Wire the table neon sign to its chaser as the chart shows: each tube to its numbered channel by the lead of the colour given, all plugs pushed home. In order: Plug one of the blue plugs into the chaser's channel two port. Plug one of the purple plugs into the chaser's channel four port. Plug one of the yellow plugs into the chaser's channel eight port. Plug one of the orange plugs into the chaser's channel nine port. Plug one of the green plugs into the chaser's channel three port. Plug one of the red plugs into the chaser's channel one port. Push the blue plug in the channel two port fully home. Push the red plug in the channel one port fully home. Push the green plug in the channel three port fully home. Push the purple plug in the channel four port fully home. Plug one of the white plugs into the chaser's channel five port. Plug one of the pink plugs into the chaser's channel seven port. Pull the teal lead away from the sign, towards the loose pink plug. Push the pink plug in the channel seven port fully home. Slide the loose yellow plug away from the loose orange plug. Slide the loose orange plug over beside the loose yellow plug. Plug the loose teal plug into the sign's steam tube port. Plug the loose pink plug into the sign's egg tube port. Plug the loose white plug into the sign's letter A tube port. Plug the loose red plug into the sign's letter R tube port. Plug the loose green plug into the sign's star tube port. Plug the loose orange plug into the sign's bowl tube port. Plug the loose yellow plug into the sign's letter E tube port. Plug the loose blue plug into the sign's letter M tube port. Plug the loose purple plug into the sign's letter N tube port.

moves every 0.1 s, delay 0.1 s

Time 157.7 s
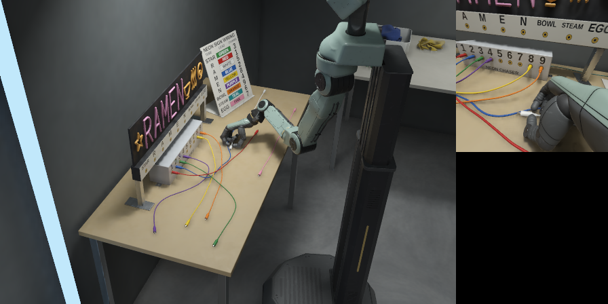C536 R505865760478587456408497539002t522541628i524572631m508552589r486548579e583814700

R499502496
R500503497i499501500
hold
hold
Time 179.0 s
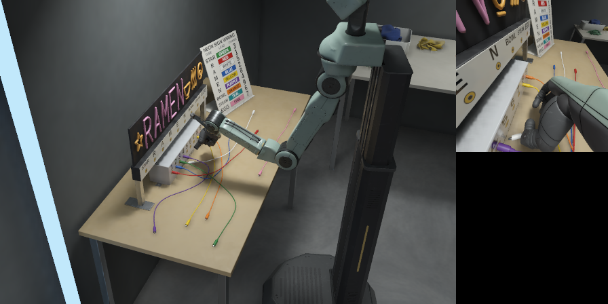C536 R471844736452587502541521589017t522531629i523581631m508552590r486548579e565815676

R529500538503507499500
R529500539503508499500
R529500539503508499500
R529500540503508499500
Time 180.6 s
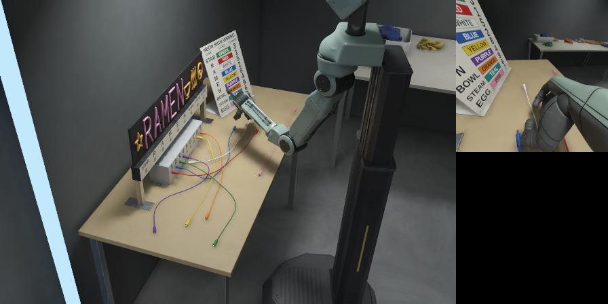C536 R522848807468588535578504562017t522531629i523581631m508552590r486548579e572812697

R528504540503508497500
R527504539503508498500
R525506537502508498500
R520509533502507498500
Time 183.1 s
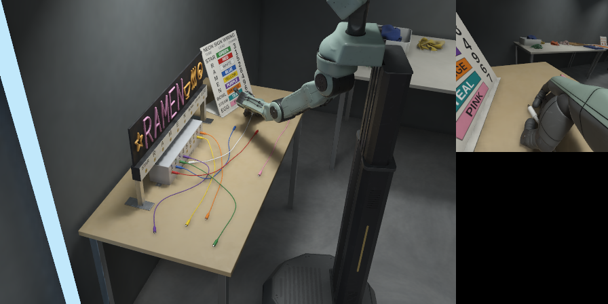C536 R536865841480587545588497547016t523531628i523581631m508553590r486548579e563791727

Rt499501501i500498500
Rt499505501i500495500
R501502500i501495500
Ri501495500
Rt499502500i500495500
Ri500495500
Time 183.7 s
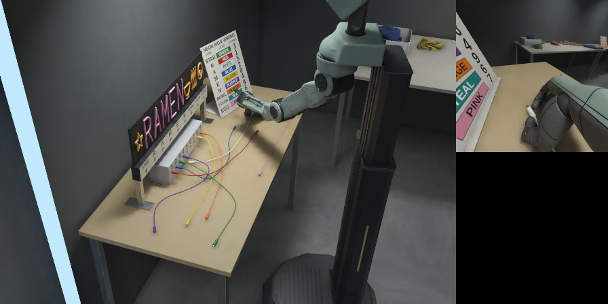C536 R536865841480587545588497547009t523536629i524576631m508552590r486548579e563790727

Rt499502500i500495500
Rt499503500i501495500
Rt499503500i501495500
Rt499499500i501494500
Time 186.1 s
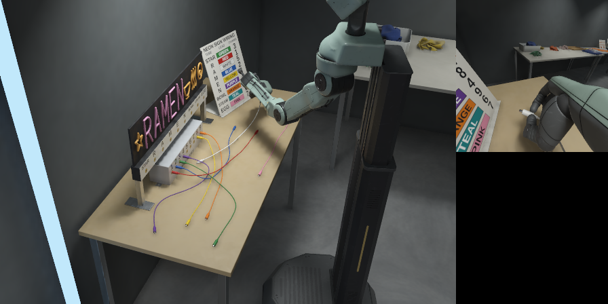C536 R542838847480587545588496546000t523541628i525565631m508553577r486551569e567794726

R513450513t501506498i501494497
R513451513t501505498i501495497
R513451512t501504498
R514450511t500502499i500498498
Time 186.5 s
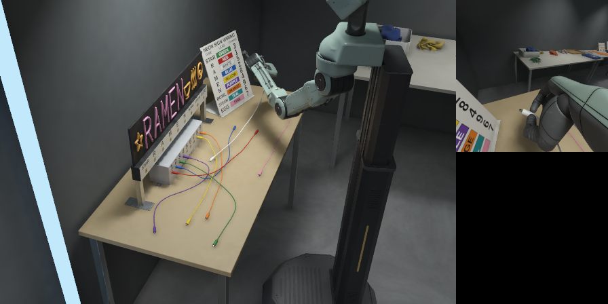C536 R548816853480587545588496546000t523541628i525565631m508554576r486552568e568789731

R513450509m500499501r500499501
R512450507i500498499m500499502
R511449506t500503499i500496499r500499502
R510449506
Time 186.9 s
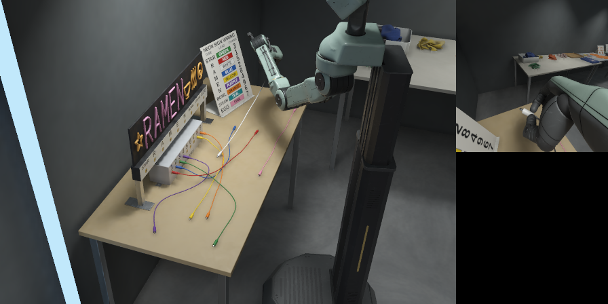C536 R553794856480587545588496546000t523541628i525566630m508553577r486551569e569782738

R510449506
R511449506
R511449505
R510449505
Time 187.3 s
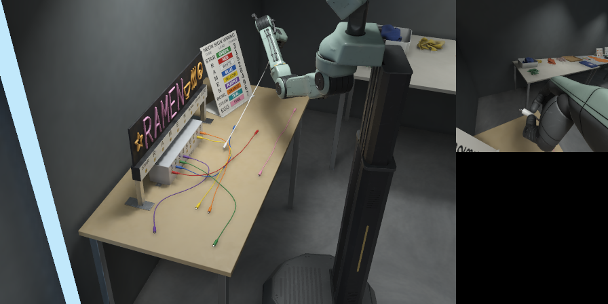C536 R558771859480587545589496546000t523540629i525565631m508553578r486551570e569772746

R510449505
R511449505
R511449505
R510450505
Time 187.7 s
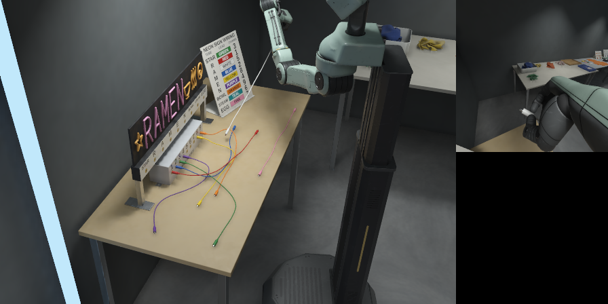C536 R563749861480587545589496546000t523540629i525565631m508553578r486551570e569759753

R508453503
R505460499
R499476492
R492493484500499500500
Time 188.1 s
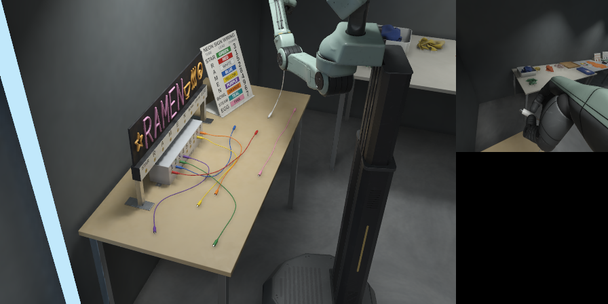C536 R566730862480587545589496546000t523540629i525565631m508553578r486551570e570744759

R484511476t501504498i501496498m500500501
R479523470500499500500
R476530467499498500500t501505498m500500499r500500499
R477531466499498500500t501506498i501495497
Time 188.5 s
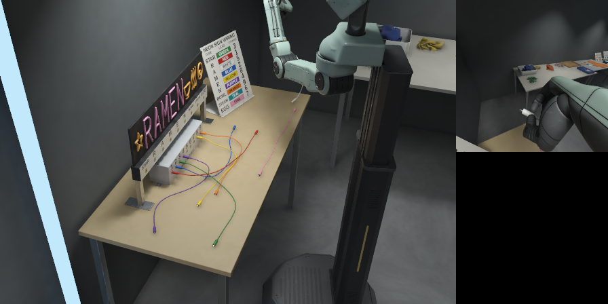C536 R558736850479587545588497548000t523540629i525565631m508553579r486551570e566752755

R478531466499497501500i501494497m500501498r500501498
R477530466498497501500t501507497i501493496
R477530467498497501500t501508496
R476531467498497501500m500500499
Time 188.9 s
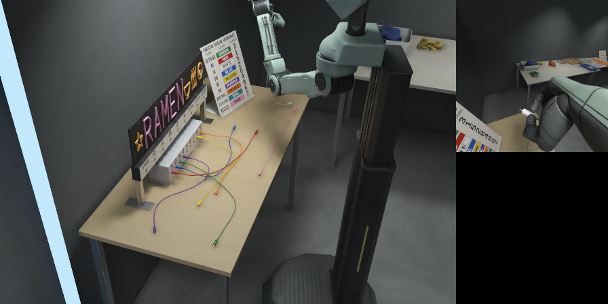C536 R548749835476587543586498552000t523541629i525565631m508554577r486552568e561768745

R476531466498497501500
R476531466498496501500
R477531466498496501500
R477531466498496501500
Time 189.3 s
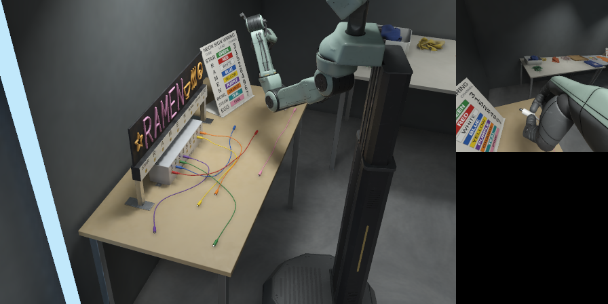C536 R538762820472587540583500556000t523541629i525565631m508554576r486552568e558781734

R477530467498495501500
R477530467498495501500
R477530467498495501500
R477530467498495501500t501507497
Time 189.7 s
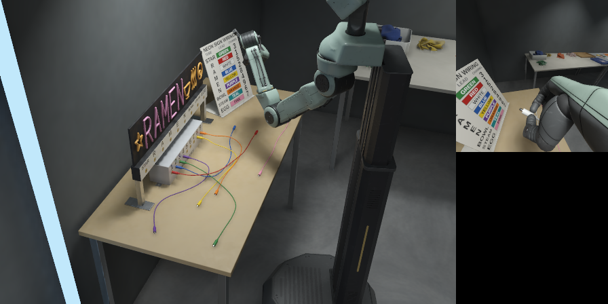C536 R528776805468588537579503562000t523541629i525565631m508554576r486552568e557793721

R478529467498495501500i501494497
R478529467498495501500t501506497i501495497
R478529468498495501500t501505498i501496498
R477530467498494501500t501504498
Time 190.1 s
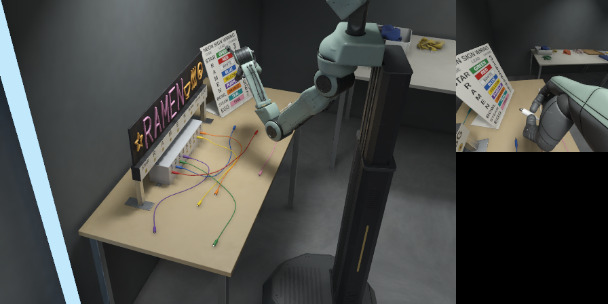C536 R517789790465588532574505567000t523541629i525565631m508554576r486552568e558802708

R477530467498494502500i501497498m500500501
R477530467497494502500m500500502r500499501
R478529468497494501500
R478529468498494501500i500496498
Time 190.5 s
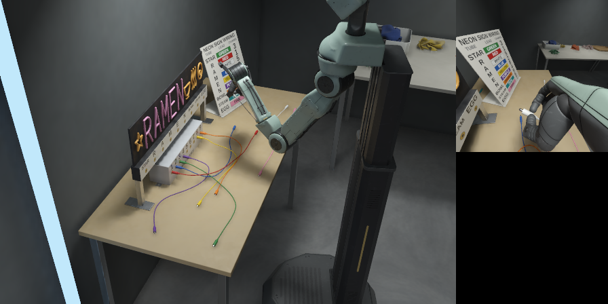C536 R507802776460588526567509573000t523541629i525565631m508554577r486551568e561808696

R477529467498493502500r500500501
R477529467497493502500m500499501
R478529467497493501500
R478530467497493501500t501505498m500500499
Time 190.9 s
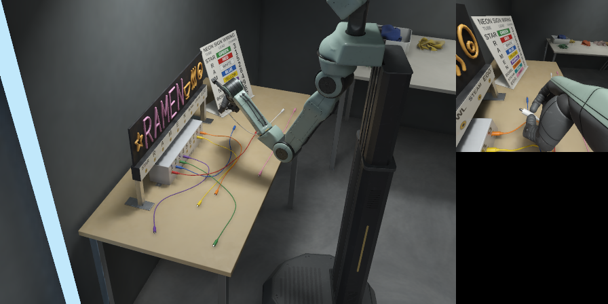C536 R497815761457588519560512579000t523541629i525565631m508553578r486551569e565813686

R477530467497493501500t501504498m500500499
R477529468497493502500
R478529468497493502500t501505498r500500499
R478530468497492501500i501495497
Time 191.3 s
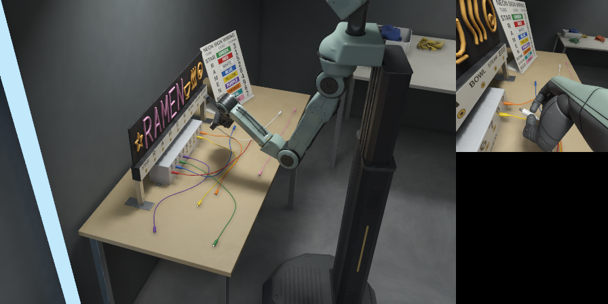C536 R487829746454588511551516584000t523541629i525565631m508553577r486551569e569816679

R477529468497492501500t501506497i501494497m500501499
R478529470497493501500t501507497i501493496r500501499
R478528476497494501500t501508497
R479526482498495501500m500500499
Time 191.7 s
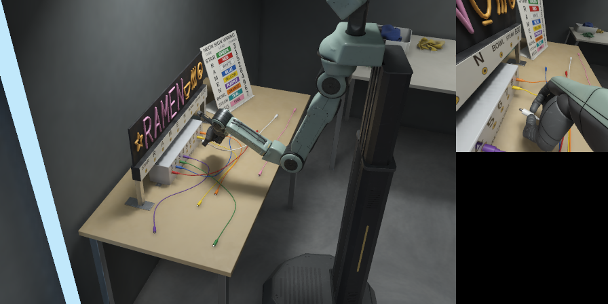C536 R477842732452588503541520589000t523541629i525565631m508554576r486552568e571817674

R481522491499496501500
R484518498t501508496
R489512501
R494507502
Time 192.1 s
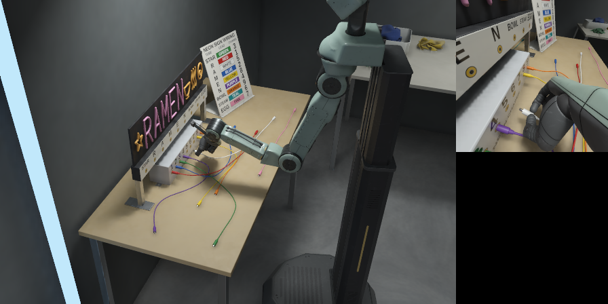C536 R469852728452588499537521590000t523541629i525565631m508554576r486552568e569816673

R497503502t501507497
Rt501504498i501496498
Rm500500501
Rm500499502r500499501
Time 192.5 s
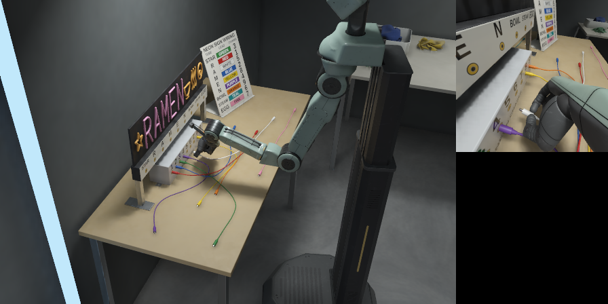C536 R467853728451587499537522590000t523541629i525565631m508554576r486552568e568816674

hold
Rm500500502r500499502
R499500501499499500500
R496500503499497500500
R492501504499495500500
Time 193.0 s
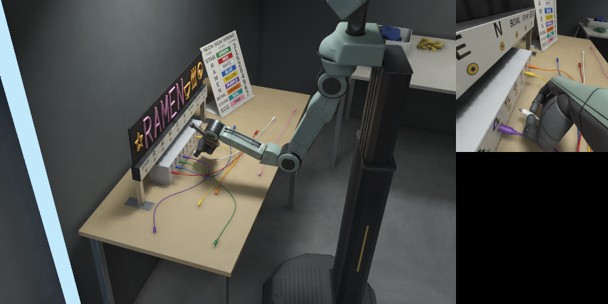C536 R467853729451587498537522590000t523541629i525565631m508554578r486551570e568816674

R489502505499494499500
R490501505500495500500
R492501504500497500500
R494499502
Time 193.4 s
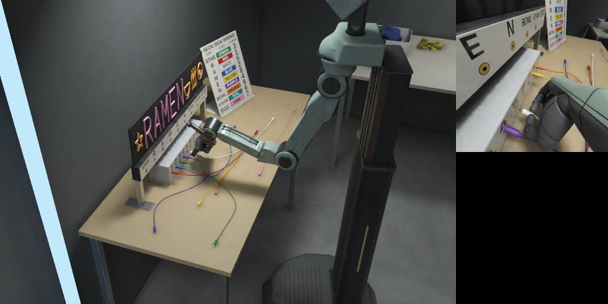C536 R463854730452588494530523593000t523541629i525565631m508554578r486551570e565815676

R496498502
R498498501
R499498501
R499498500t501505498i501495497m500500499r500500499
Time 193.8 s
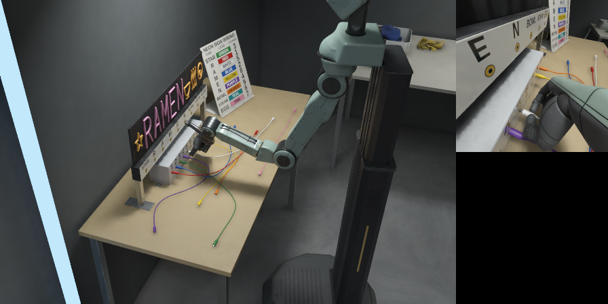C536 R462853731452588493529523593000t523541629i525565631m508554578r486551570e563814677

R499499500i501494497m500500498r500501498
Rt501506497i501494496
Rt501507497i501493496
Rm500500499
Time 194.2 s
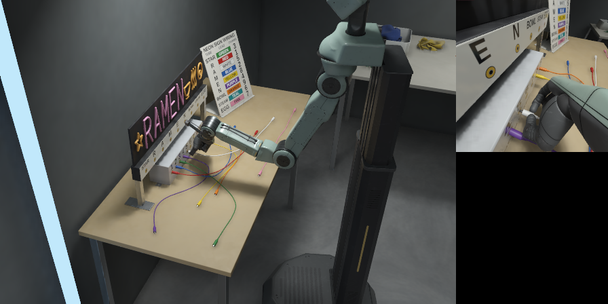C536 R461853731452588493529523593000t523541629i525565631m508554577r486552568e563814677

hold
Rt502513494i503488493m500500501
R499500499t503519490i504483489m500500501
R497499499t502519489i502481487
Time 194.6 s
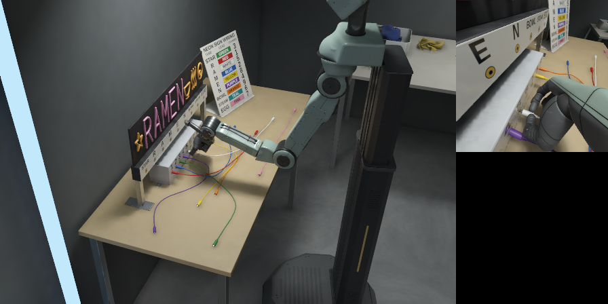C536 R462853732452588493529523593000t523542629i530566632m508554577r486552568e563814677

R495499498t503520489i499480486m500500499
R495500499t504518490i502481488
R494499501t504515492i503484490r500500499
R493499502t504517491i504482489
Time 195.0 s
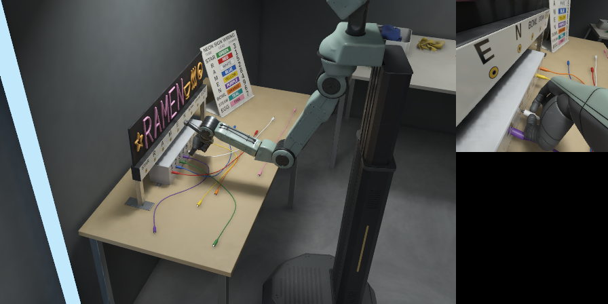C536 R460853731453588493529523593000t522542629i525566632m508554576r486552568e562814677

R491499502t504519490i504480487
R492499501t505520489i504480486
R493499501
R495499501
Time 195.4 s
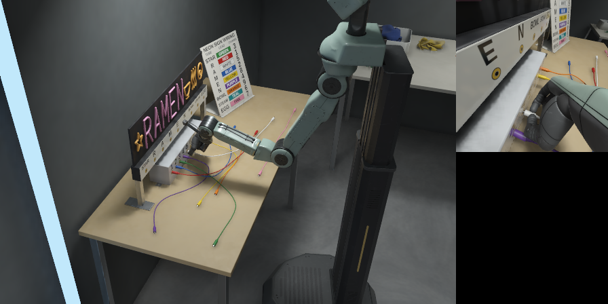C536 R459853732453588493529523593000t521542629i525566632m508554576r486552567e561813677

R497499500
R498499499
hold
R498499500
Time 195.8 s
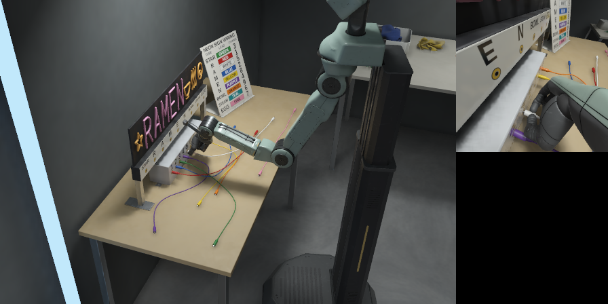C536 R459853732452588493529523593000t522542629i525566632m508554576r486552567e561813677

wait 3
R497498500
R496498500
R494498501
R493498502
R491498501
